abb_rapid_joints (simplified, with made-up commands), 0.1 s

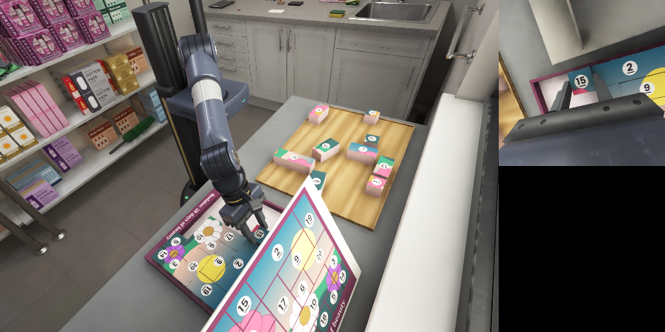R joints 44 73 33 15 60 -48, 606 -463 62, 35 -2 -94, -4 -100 0, 42. Torso joints 556. Base. Camera 845 -746 653, -46 56 -69, 83 56 -10
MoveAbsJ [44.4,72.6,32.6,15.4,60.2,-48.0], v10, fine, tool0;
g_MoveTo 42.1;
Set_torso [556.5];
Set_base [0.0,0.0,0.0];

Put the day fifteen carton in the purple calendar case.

MoveAbsJ [44.5,72.7,32.5,15.4,60.2,-48.0], v10, fine, tool0;
g_MoveTo 32.3;
Set_base [0.1,0.0,0.0];
